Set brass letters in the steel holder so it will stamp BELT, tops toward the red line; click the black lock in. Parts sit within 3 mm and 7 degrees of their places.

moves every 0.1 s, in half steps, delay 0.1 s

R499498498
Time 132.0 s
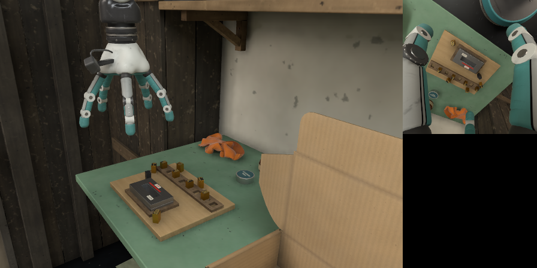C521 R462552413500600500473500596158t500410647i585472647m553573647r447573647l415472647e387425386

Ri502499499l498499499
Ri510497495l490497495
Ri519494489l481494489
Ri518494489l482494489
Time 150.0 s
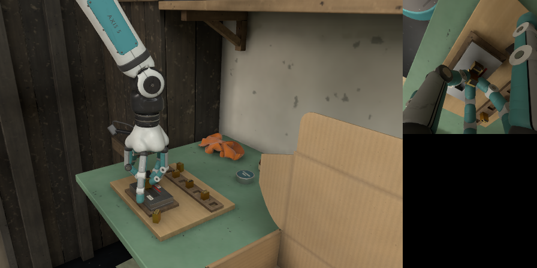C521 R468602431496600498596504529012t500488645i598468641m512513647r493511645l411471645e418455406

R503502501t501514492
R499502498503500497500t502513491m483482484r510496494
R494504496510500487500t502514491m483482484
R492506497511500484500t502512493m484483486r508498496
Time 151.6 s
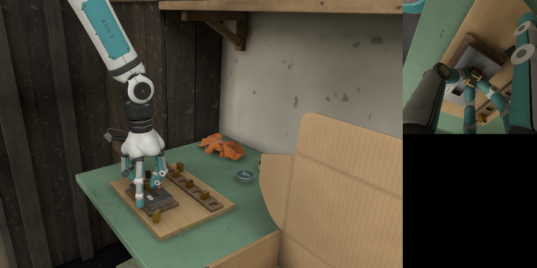C521 R467605432505600501596495529021t500483646i598468641m512517647r490514645l411471645e418455407

Rt500495501l483495489
Rt500499501i505498496r499501501l487496491
Rl491497492
hold
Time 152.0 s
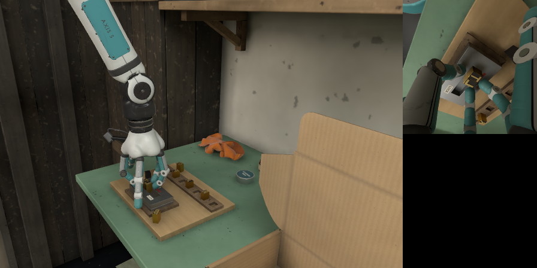C521 R467605432505600501596495529030t500477646i605466636m514519647r487519646l392465634e418455407

Ri504499496l496499497
Ri504499496
R499492498
R498478496i503499498
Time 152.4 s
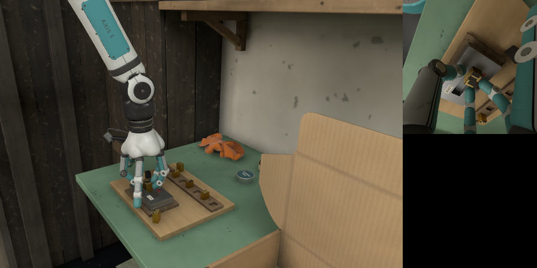C521 R467605432505600501596495529030t500477646i607465634m514519647r487519647l387464629e418454407

R500468500499496498500
R503470507497486499500i504499497
R510480522498468501500i504499496
R522490541499442503500
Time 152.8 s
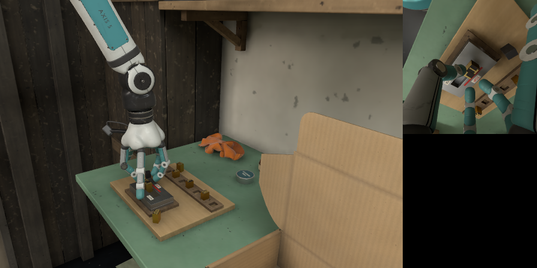C521 R468599433505600500593495537030t500477647i610464632m514519647r487519647l387464629e415451407

R531498556497418503500i503499497
R535500565495402502500i502499498
R536498572496394502500
R538496573499392503500i504499496
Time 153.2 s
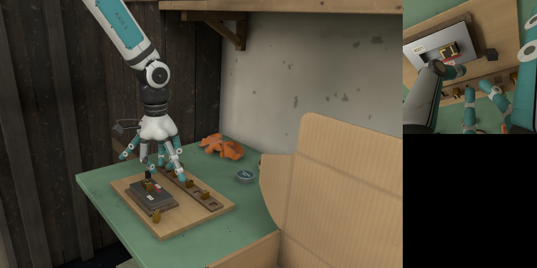C521 R475599447503600500552499585030t500477647i610464632m514519647r487519647l387464629e417457412

R538498573499392503500
R538498571498394501500
R534500562498404501500
R525506548501426502500
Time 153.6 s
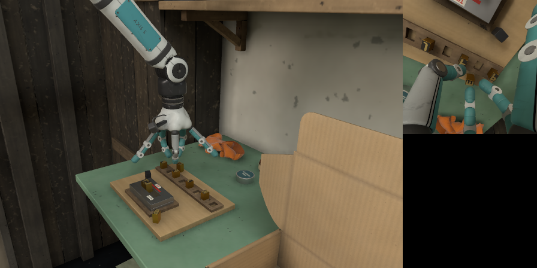C521 R484599463501600499475501597030t500477647i611464631m514519647r487519647l387464629e420467419

R515514530501450502500
R508518514502474499500
R502514504
hold
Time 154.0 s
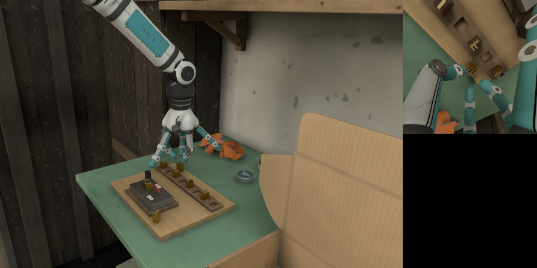C521 R487602469500600500445500584030t500477647i611464631m514519647r487519647l387464629e422475422

R499498498500500500500
hold
hold
R498506496
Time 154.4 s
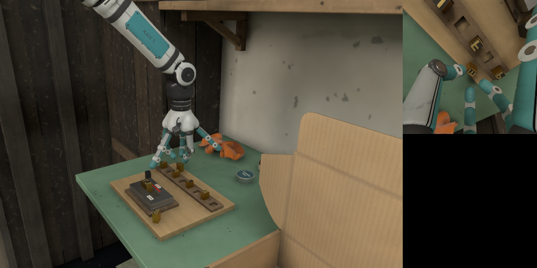C521 R487603469500600500445500584030t500477647i611464631m514519647r487519647l387464629e422476422

R499516494
R499520494
R498518496
R499512498
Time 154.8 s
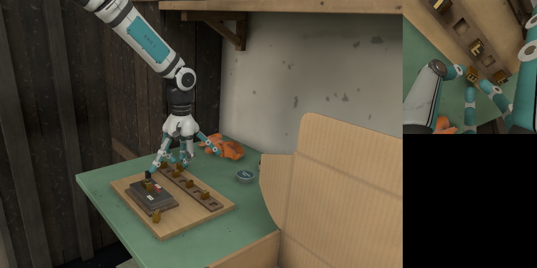C521 R487606468500600500445500584030t500477647i611464631m514519647r487519647l387464629e423478423

R499506498t500502500i502499498m499499500r501499500
R499502498t500505500m497496500r503496500
Rt500508500m495493500r505493500
Rt500510500m493491500r506491500
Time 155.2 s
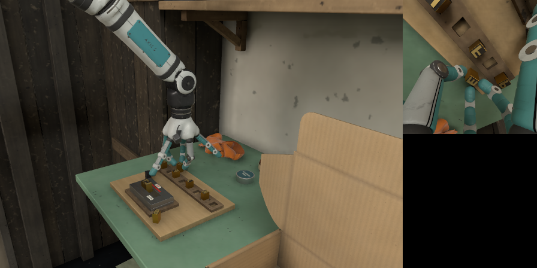C521 R487608468500600500445500584025t500480647i611464631m513517647r488517647l387464629e423480423

Rt500505500m497496500r503495500
Rt500501499m499499499
R497498497500502500500t500507495i500499500m496493495r503496496l502500502
Rt500515491i497501503m492488492r507491493l505501504
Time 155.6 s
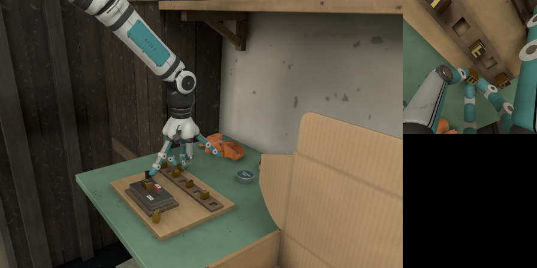C521 R487608468500600500445500584015t500484647i612464630m510514648r492511647l387464629e423480423

R499494498t500519488i494502505m489484489r509488490l506502505
R499480498t500512493i493503506m492488492r505494495l506502505
R499464498i493502505r505496497l506502505
R498448496502502499500i494502505m492487492l506502505
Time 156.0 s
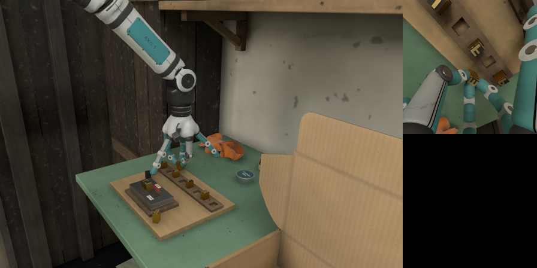C521 R487606468500600500446500584011t500487645i606466635m510514647r493507644l393465635e423479423

R496440491500508500500i494502504r505497497l506502505
R490454476501526502500t500512493i494502504m491486490r506496496l506502504
R483478457501550502500t500513492m490484489r507495495
R476492436500578504500t500515491i495502503m489483488r508494495l502501501
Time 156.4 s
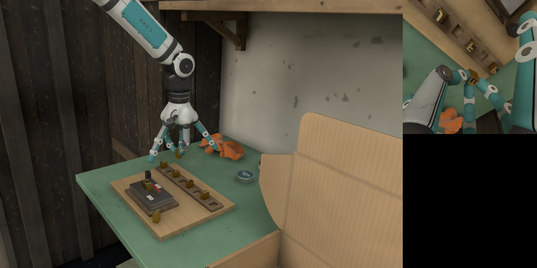C521 R486596465500600500459500591011t500487645i599468640m510514647r493508644l401468640e420470420

R470496421499598507500t500516490i495502503m488482488l503501502
R467498414499608507500l504501502
R465498410498612505500i496501502m488482487
R465498410496612506500
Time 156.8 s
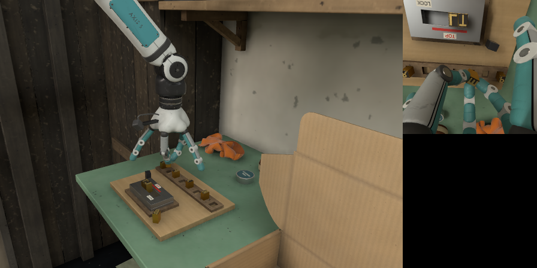C521 R479596448496600501532500595010t500487645i594470643m510514647r494508644l404469642e420461413

R467498414495608509500r508495495l503501501
R471500423495596509500i498501501l504501502
R475502437494580507500
R484506459495552504500i498501501l503501501
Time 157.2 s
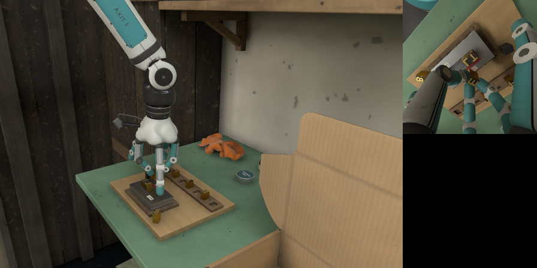C521 R472596431492600503589506546010t500487645i592470644m510514647r494508644l408470644e419454404

R492508477498526501500
R495506489498510501500t500513492i498500501m489483488r507498497
Rt500510494m491485490r505500498
hold
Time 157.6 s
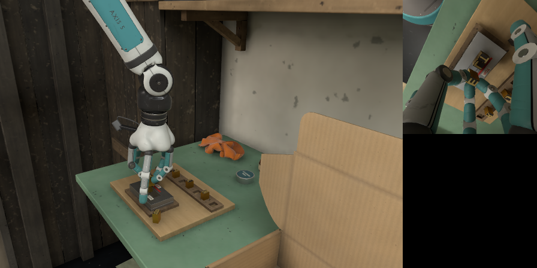C521 R471598427491600502596508528011t500487645i590471645m510514647r494508645l411471645e420454401

Rr505500498
R497498499502500499500m490485489
R498502501504502498500
R498506501503506497500
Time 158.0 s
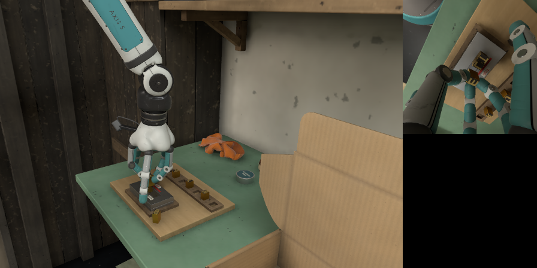C521 R471598427492600503596507528011t500487645i589471646m511514647r494509645l411471645e419454401

R497508499503506497500
R497510499
R497510499
R497508499t501510494m488485489r505500499
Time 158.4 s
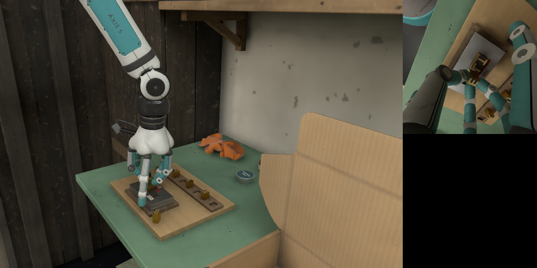C521 R471600427493600505597505525011t500487645i589471646m511514647r494509645l411471645e420454401

R499506498
R500504500
R503504501
R503502501
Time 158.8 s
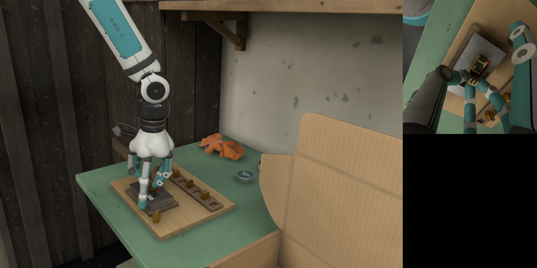C521 R471602428493600505597505525011t500487645i589471646m510514647r494509645l411471645e421456402

R497504499504500494500t501510494m488484488r505500498
R495506498511500486500t501510494m488483488
R494506496510500487500t501511494m488483487r506500498
R496504500501500493500t501510494r505500498
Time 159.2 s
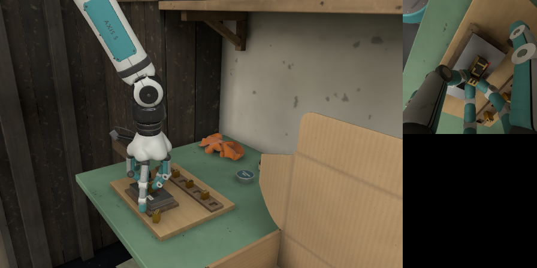C521 R470603428499600509597499525011t500487645i589471646m510514647r494509645l411471645e421455402

R496506502496500495500t501510495r505501499
R498504501t501509495m489485489r504500499
R498502501497500499500t500504498m495493496r502500500
Rt500500499m500501500r500500499
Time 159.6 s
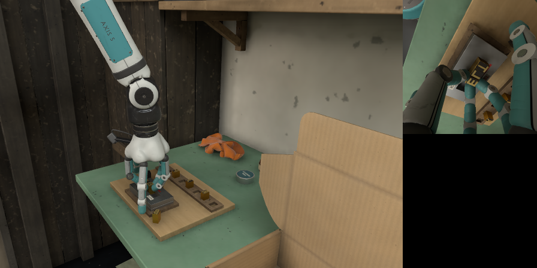C521 R470605428502600507597496525012t500487646i589471646m510513647r494509645l411471645e420455402

Rm501501500r500500499
Rt500499500r500501500
Rm501500500r500501500
Rt500498500i502500499m501501500r499503500l498500499
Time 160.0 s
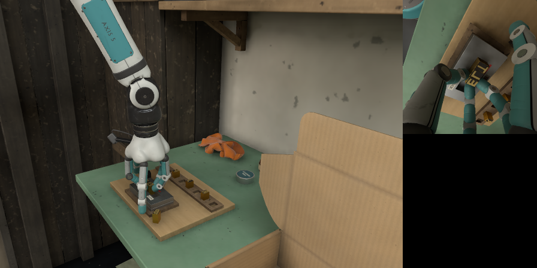C521 R470605428502600507597497525015t500485646i589471646m511515647r492510645l411471645e420455403

Rt500494500i506498497m503504500r496507500l494498497
Rt500492500i513496492r494509501l486495492
Ri513496492l484495490
R498498496t500497501i513496491m501501500r497504502
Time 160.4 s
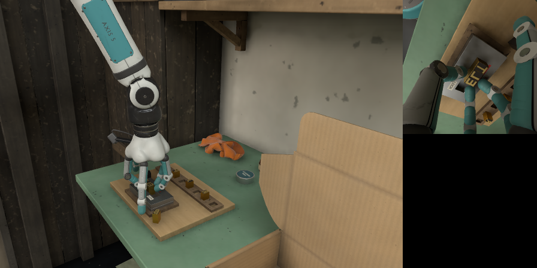C521 R470605429502600507597497525027t500479646i596469641m513518647r488517645l403468640e420455403

Ri512496491r499501501l490497493
Ri510497492l493498495
Rl494498495
hold
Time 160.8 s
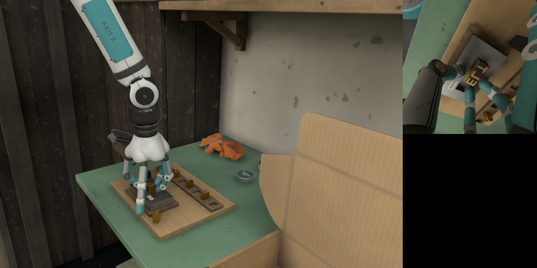C521 R470605429502600507597497525030t500477646i610464632m514519647r487519647l390464631e420455403

Ri502499498
R498488496l497499497
R498472496
R499466494499494498500
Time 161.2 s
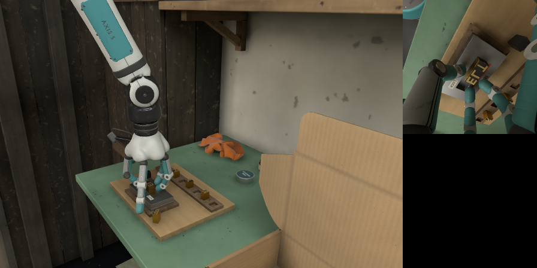C521 R470603428502600507597497525030t500477647i612463629m514519647r487519647l389464631e420454403

R503468486499488498500
R509480466497470499500
R517490444494450496500
R521498429491436495500
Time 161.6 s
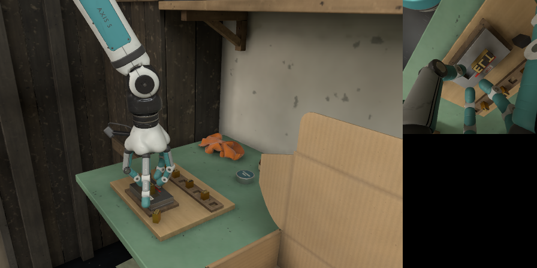C521 R471598423502600505591496542030t500477647i613463629m514519647r487519647l388464630e417450400

R524500420491428495500
R521506428492434497500
R514514448493450499500
R509518470496472500500
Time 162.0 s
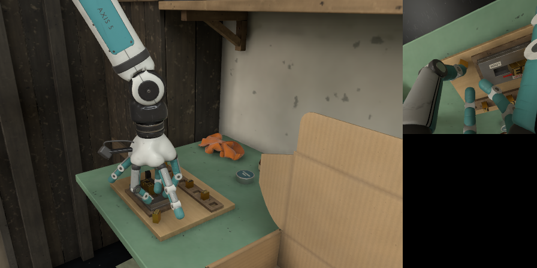C521 R476599408503600501560497580030t500477647i613463629m514519647r487519647l388464630e420450393

R503518488497488499500
R500514496
hold
hold
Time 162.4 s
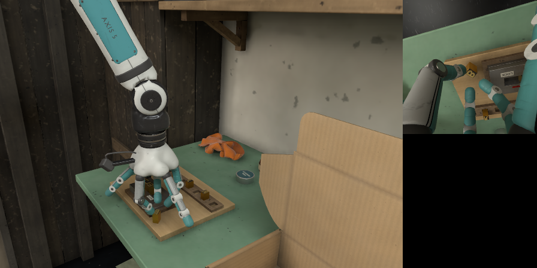C521 R477603405504600499552499585030t500477647i613463629m514519647r487519647l388464630e423453392

R497504497500498500500
R497514497500496500500
R498518496500496500500
R498518496
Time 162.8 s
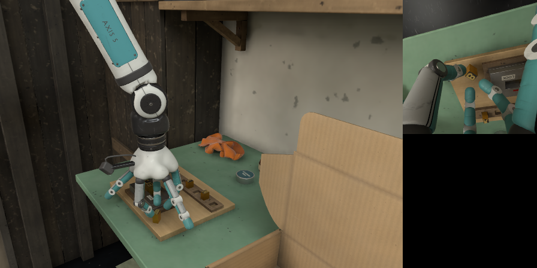C521 R477605405504600499551499586030t500477647i613463629m514519647r487519647l388464630e423455392

R498514496
R499508498t500502500m498498500r501498500l499500499
Rt500505500m496495500r503495500
R497500499t500509500m494493500r505493500
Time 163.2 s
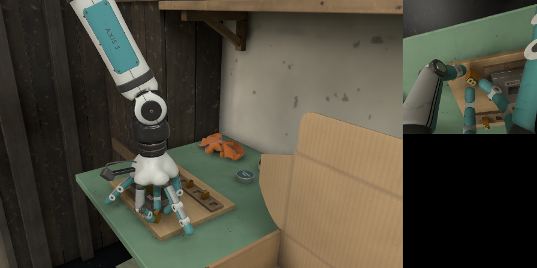C521 R477608405503600499550499586029t500478647i613463629m513518647r487518647l388464630e425457392

Rt500508500m496495500r506491500
Rm496495500r504495500l498499498
R499498498t500502499m499497499r501499499
Rt500508495i498501502m495492495r504495496l499500499
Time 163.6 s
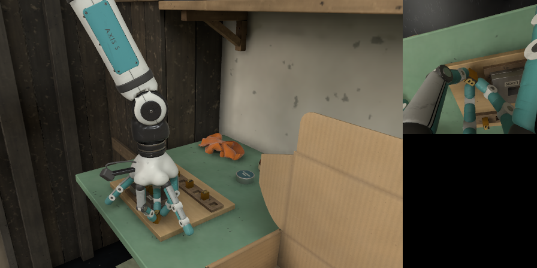C521 R477608405503600499550499586015t500484648i613463629m510514648r491512648l389464631e425457392

Rt500515491i494502505m491487491r508490492l503501502
R499496498t500520487m489484488r510487490l506502505
R499482498i494502505m489484488r509489491l507502506
R497464499i494502505m488483487r509490492l505501504
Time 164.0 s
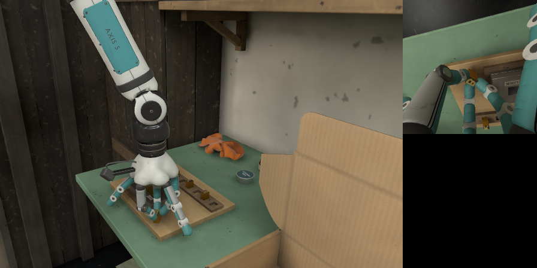C521 R477607405503600499550499586012t500487646i608465633m509513647r492509645l395466636e425457392

R497446499t500518489i494502505l503501502
R497440503500504500500i494502504r509491493
R496456517501520502500i494502504l502501501
R492478532502538505500i494502504m488482487r509492493l503501502
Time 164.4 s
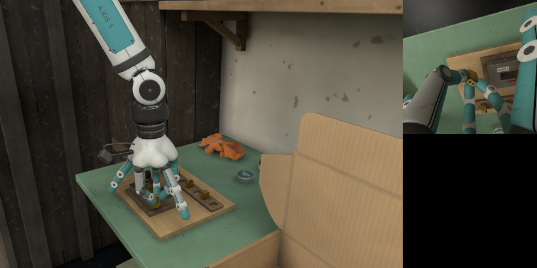C521 R477597406504600499553499585011t500487646i601467639m509513647r492509645l400467639e420450391

R488492551501560508500i493502504l505501503
R487496565500574511500i493502504l505502503
R486500563500572509500
R488504551499560507500i495502502r510492493l503501501
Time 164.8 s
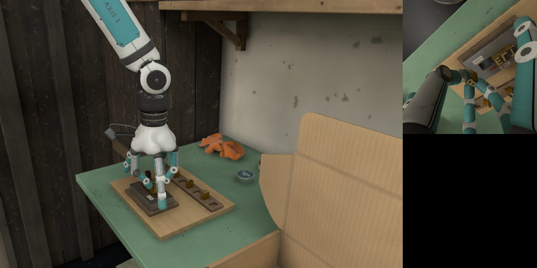C521 R474595418497600500586503552011t500487646i594469643m509513647r492509645l404469642e419450396

R491508530500538504500l503501501
R495510513499520503500
R499506503501508502500m488481487r510493494l504501502
hold
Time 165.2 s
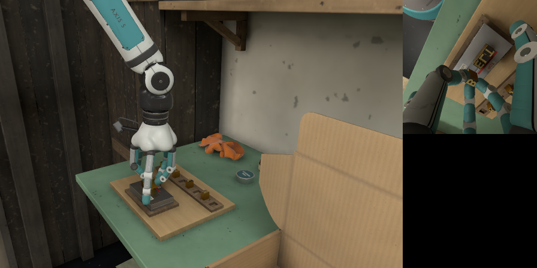C521 R473597424493600499596506528011t500487646i589471645m509513647r493509645l408470644e419453401

hold
R497498497
hold
R497502499502504499500m487481485
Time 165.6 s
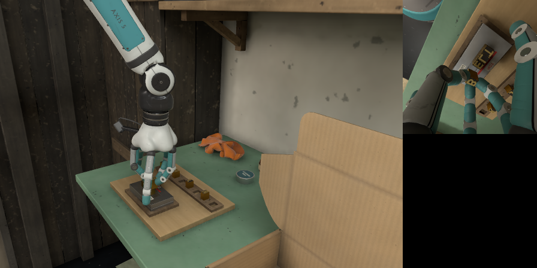C521 R473598424493600500596506528012t500487646i589471645m510513648r493510646l410471645e420454401

R496506502502508499500
R496508502502508499500
R498508501
R497508499
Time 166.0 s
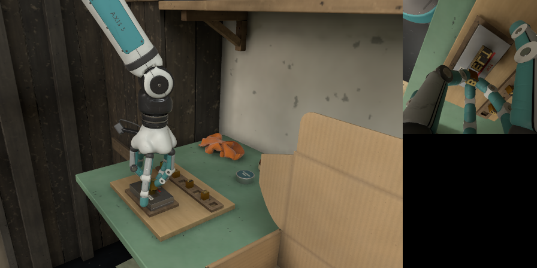C521 R472599425494600501597506524012t500487646i589471645m510513647r493510645l410471645e420454401

R497508499
R499508498
R502506499
R503504501t501517489m486480485r509494494
